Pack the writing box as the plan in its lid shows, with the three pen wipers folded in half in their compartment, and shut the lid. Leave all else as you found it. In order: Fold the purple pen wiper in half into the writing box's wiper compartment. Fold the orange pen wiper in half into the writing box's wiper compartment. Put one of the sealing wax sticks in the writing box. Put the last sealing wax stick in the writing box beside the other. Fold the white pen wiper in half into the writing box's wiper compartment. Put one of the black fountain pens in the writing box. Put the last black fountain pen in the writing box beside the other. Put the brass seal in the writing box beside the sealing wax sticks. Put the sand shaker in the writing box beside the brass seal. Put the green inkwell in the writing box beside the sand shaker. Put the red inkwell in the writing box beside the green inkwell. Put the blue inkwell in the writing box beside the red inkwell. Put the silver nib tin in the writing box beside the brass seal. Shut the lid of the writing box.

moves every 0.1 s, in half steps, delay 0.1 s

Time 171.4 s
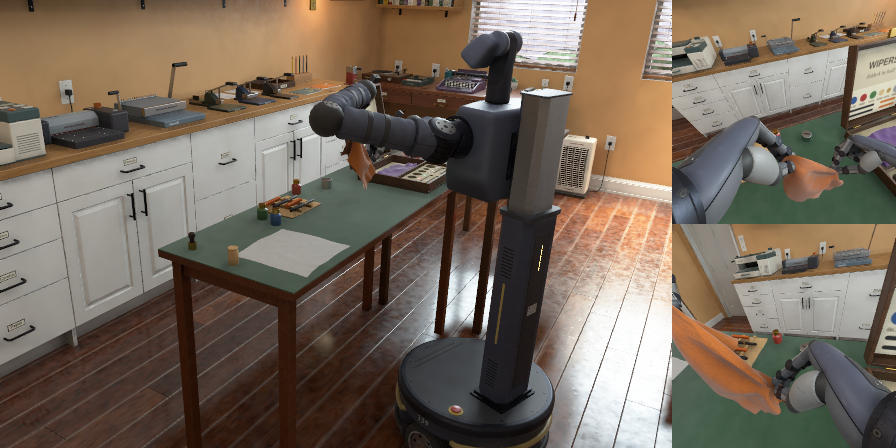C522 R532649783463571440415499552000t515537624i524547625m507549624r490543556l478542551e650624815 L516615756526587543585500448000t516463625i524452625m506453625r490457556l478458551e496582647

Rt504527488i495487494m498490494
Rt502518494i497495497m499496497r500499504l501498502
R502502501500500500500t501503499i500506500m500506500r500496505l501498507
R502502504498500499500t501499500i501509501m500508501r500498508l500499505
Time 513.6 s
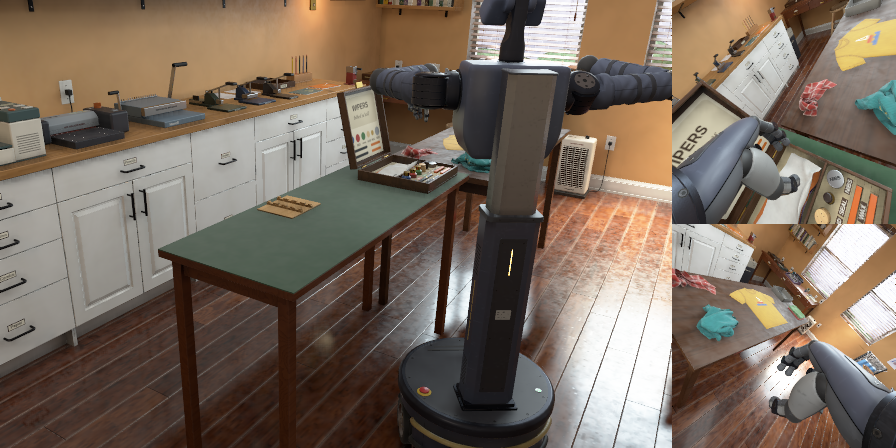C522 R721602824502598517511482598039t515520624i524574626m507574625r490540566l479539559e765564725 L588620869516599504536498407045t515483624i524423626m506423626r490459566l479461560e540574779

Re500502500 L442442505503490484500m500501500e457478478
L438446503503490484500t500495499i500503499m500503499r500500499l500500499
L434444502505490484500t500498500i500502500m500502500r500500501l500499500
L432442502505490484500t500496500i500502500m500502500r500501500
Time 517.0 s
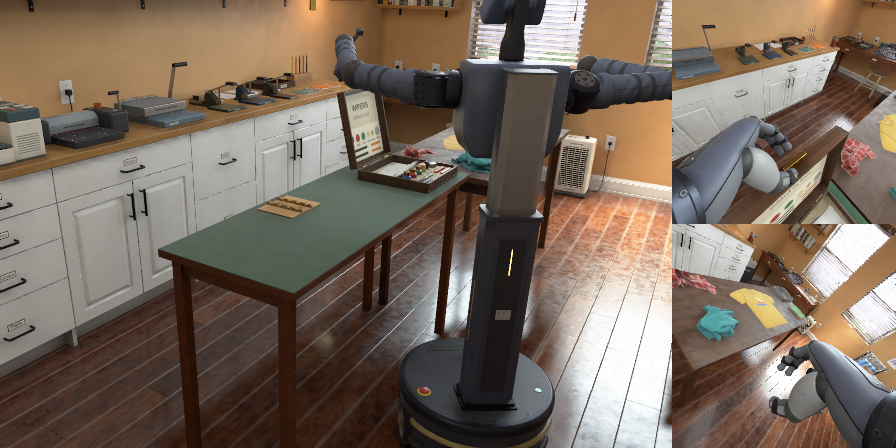C522 R721602824502598517511482598039t515520624i524574626m507574625r490540566l479539559e765564725 L521589879554577533562489422024t515472624i524433625m506432625r490460566l478461560e518569765

L510516505t500501500i501500500
L508510504i500499500
L504506502i500499500r500500501
L502502500
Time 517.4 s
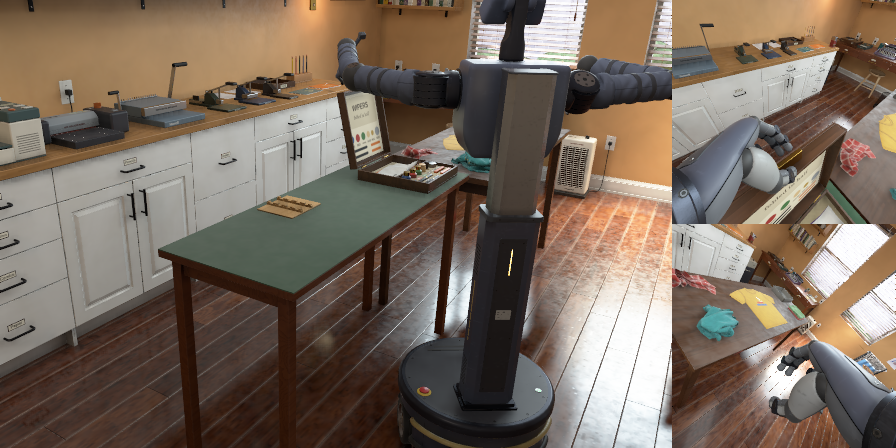C522 R721602824502598517511482598039t515520624i524574626m507574625r490540566l479539559e765564725 L523592880554577533562490422024t515472624i524433625m506434625r490460566l478461559e519570766

hold
L500500500
hold
Lt500497500i500505500m500503500
Li500502500m500501500r500500499
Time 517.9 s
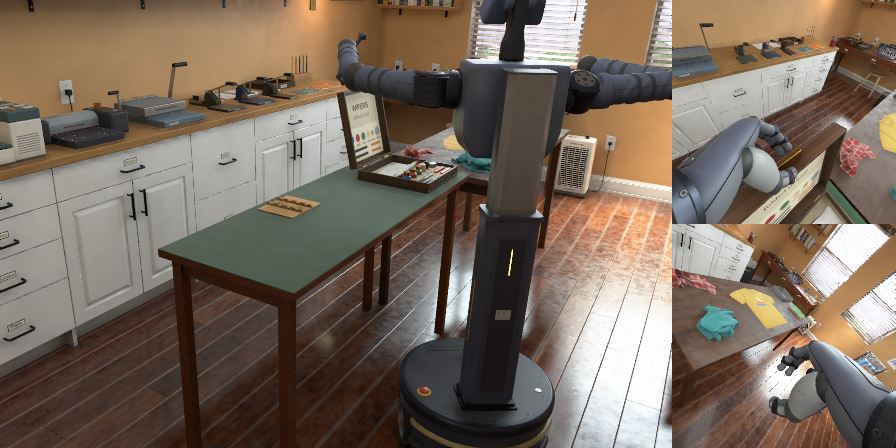C522 R721602824502598517511482598039t515520624i524574626m507574625r490540566l479539559e765564725 L523592880554577533562490422023t515472624i524434626m506434625r490460566l478461559e519570766

Lt501493499i499504499m500503499r500500497l501500498
L500502500t500497500i500506500m500504500r500500499l501500500
Lt500497500i500505500r500500501
Li500504500m500503501
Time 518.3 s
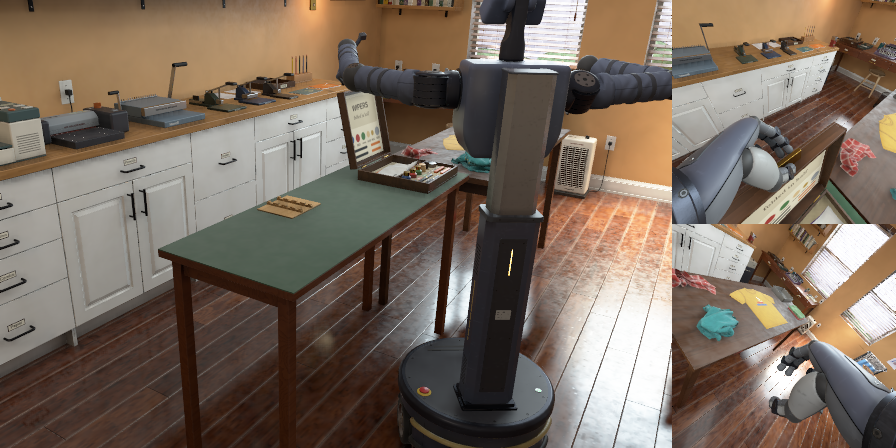C522 R721602824502598517511482598039t515520624i524574626m507574625r490540566l479539559e765564725 L523592880554577533562490422013t515467624i524440626m506438625r490460565l479461559e519571766

Lt500497501i500501500m500504501
Lt499502500m500505500
Lm500506500
Lm500506500
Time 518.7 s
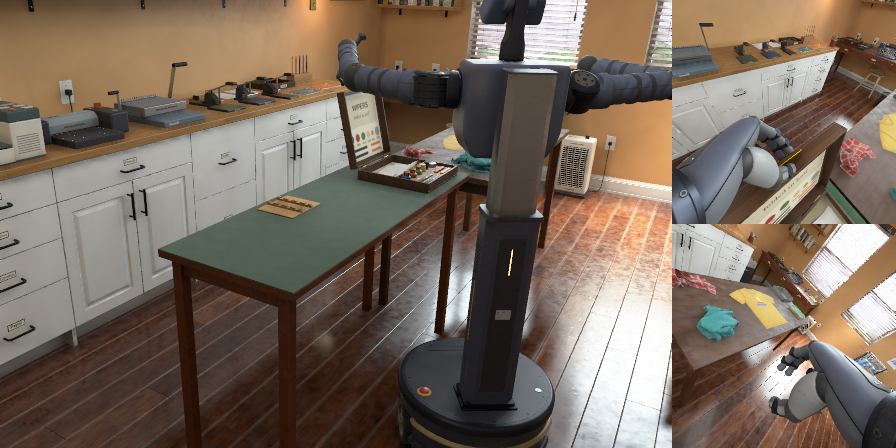C522 R721602824502598517511482598039t515520624i524574626m507574625r490540566l479539559e765564725 L523592880554577533562490422010t515468624i524440626m506444625r490460566l479461559e519570766

Lt500501500m500505500
Lt501496499i500503499m500501499
L502500498t501492498i499505498m500502497r500500498l500500498
Lr500500497
Lt500493499i499505499m500502499r500500497l500500497
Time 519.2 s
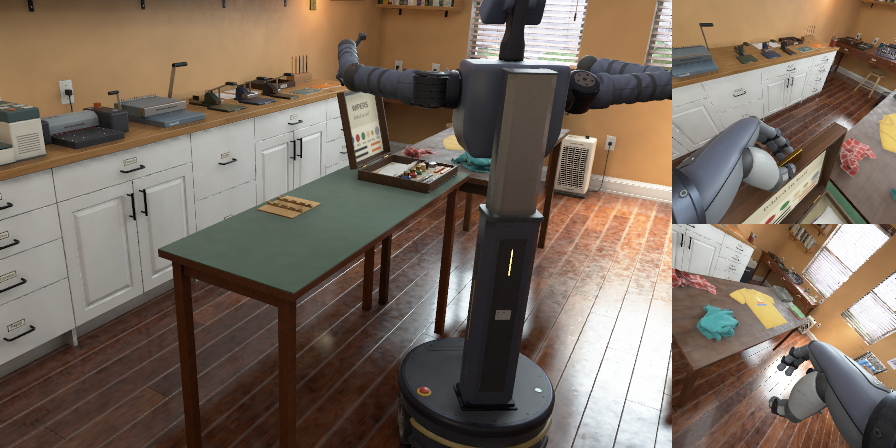C522 R721602824502598517511482598039t515520624i524574626m507574625r490540566l479539559e765564725 L523592880554577533562490422006t515466623i524442625m506447624r490460565l479461558e519571766

Lt500492498i499506498m500503499r500500497
Lr500500497l501499498
Lt500491498i499507498m499504499r500500497l501499498
Lt500490497i499508498r500500497l500499498
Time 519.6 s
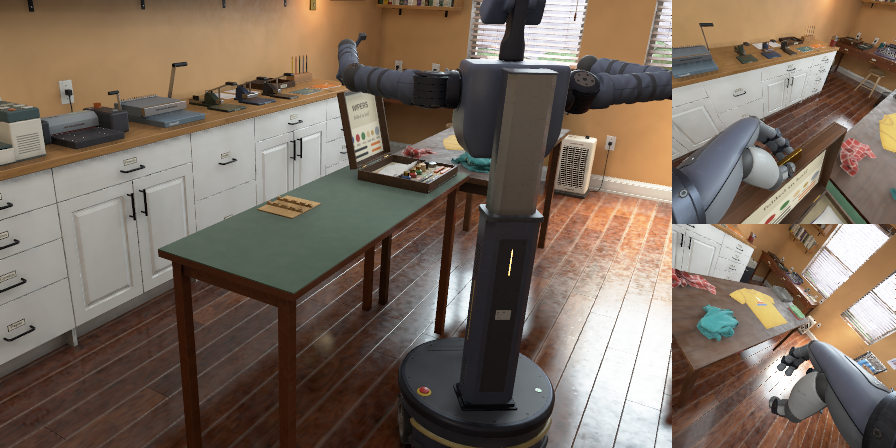C522 R721602824502598517511482598039t515520624i524574626m507574625r490540566l479539559e765564725 L523592880554577533562490422005t515465624i524442625m507448624r490460561l479460555e519571766

Lt501488496i499509497m499505498l500500498
L506498496r500499497l500500498
L512496495502500502500t500488496m500504498l500499498
L519494489504502504500l500499498
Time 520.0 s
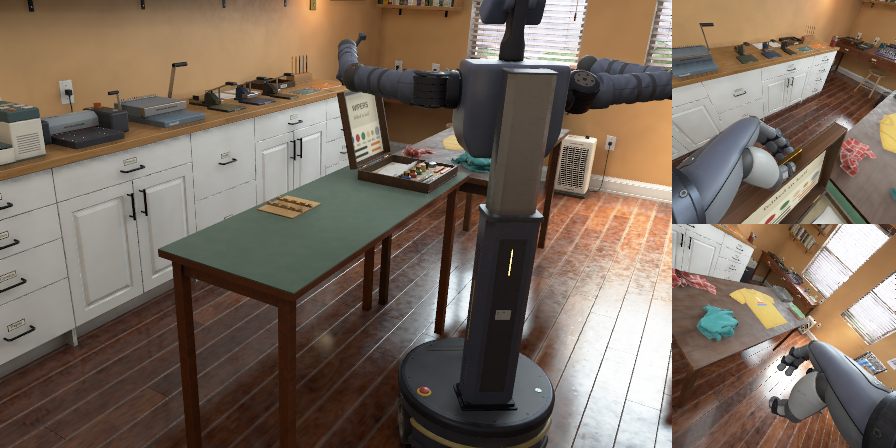C522 R721602824502598517511482598039t515520624i524574626m507574625r490540566l479539559e765564725 L524592879554577533562490422004t516465624i524443625m506449624r490460558l479459553e518571765

L525492485504502506500e479494483
L531490482504504508500m500503498r499499499
L537488478504504508500
L544490472505504510500
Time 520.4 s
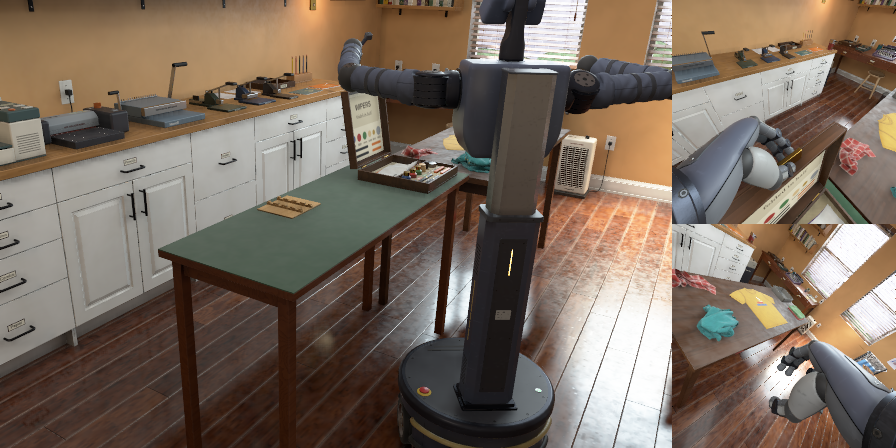C522 R721602824502598517511482598039t515520624i524574626m507574625r490540566l479539559e765564725 L529590876551579535561495421004t516465624i524442625m506449624r490459557l478459551e513570761

L550490471507504512500r500498499
L552492469507506512500
L552494469505506512500
L552496469505506514500
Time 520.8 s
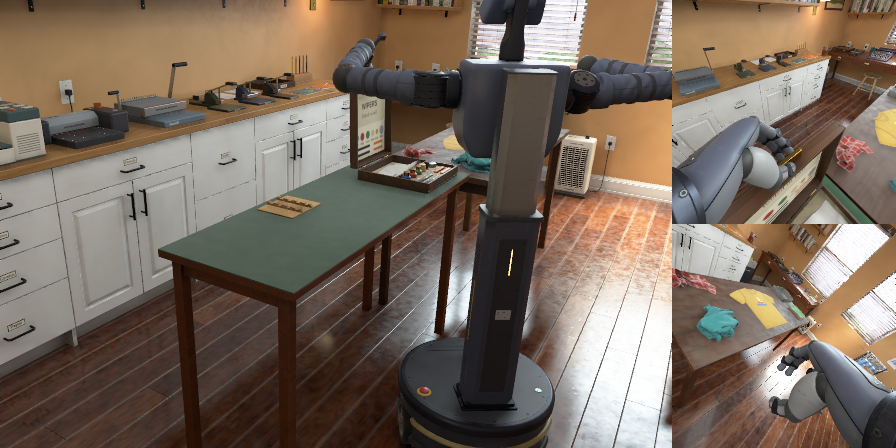C522 R721602824502598517511482598039t515520624i524574626m507574625r490540566l479539559e765564725 L539589870544581537559505420005t516465624i524443625m506448624r490457556l478459551e509570756

L552498469505506514500
L552500469505504512500
L552502469505504512500
L554504469505506514500
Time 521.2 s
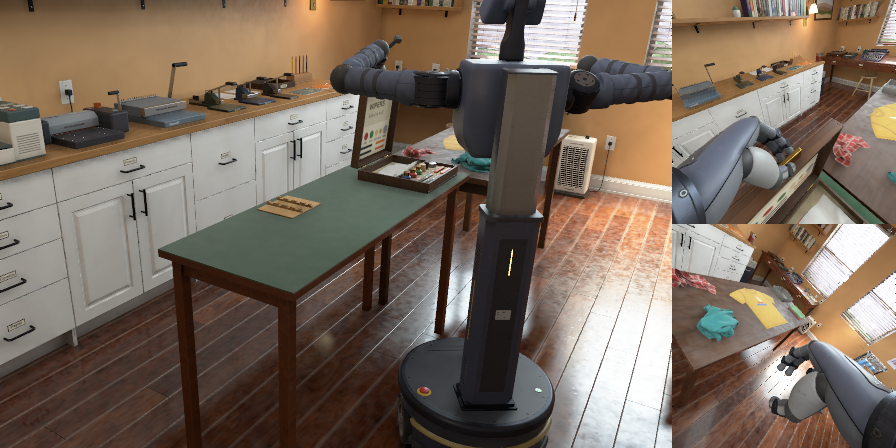C522 R721602824502598517511483598039t515520624i524574626m507574625r490540566l479539559e765564725 L550589864537584540556514419005t516466624i524443625m506448624r490457556l478459551e508571755

L552506469503506514500e500492502
L552508469503506514500t499486495m500502499
L552510469503506514500
L552514469505504514500
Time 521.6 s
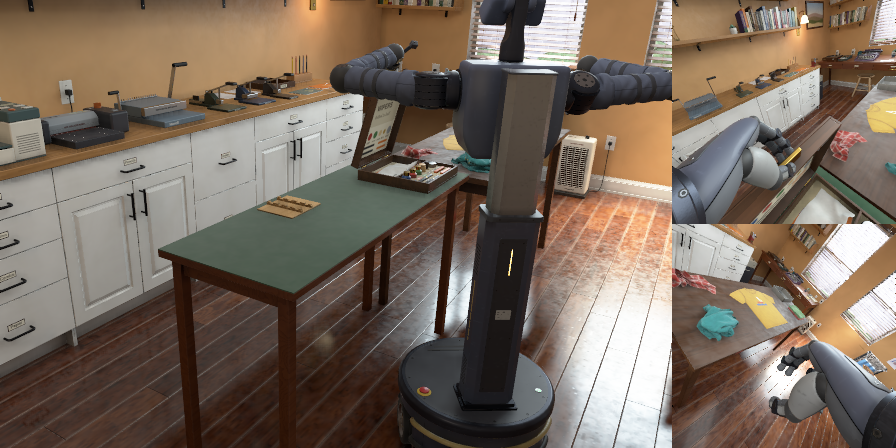C522 R721602824502598517511483598039t515520624i524574626m507574625r490540566l479539559e765564725 L561591857529586542552523417005t516466624i524443625m506448624r490457556l478459551e508570755

L550516469505504514500
L550518469503504514500
L550520471503504514500
L550522471503504516500
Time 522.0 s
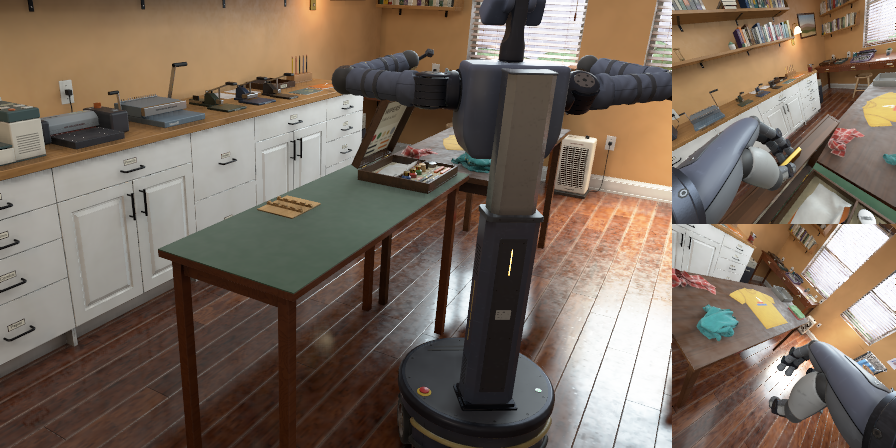C522 R721602824502598517511482598039t515520624i524574626m507574625r490540566l479539559e765564725 L571594851521587544547531417006t516467624i524443625m506448624r490457556l478459551e511572758

L548524471503504516500
L548526471503504516500e521502521
L546528473503504514500
L544528472505504516500t498484495i498507498m500502500
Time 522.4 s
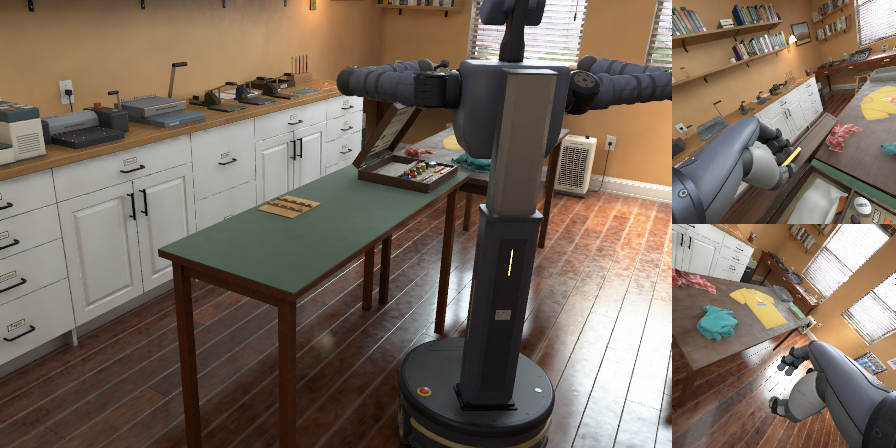C522 R721602824502598517511483598039t515520624i524574626m507574625r490540566l479539559e765564725 L581600845511587547541539418007t516467624i524443625m506448624r490457556l478459551e515574763

L542530474505506516500
L535528478505506514500
L529526482503504512500
L523520485503502510500
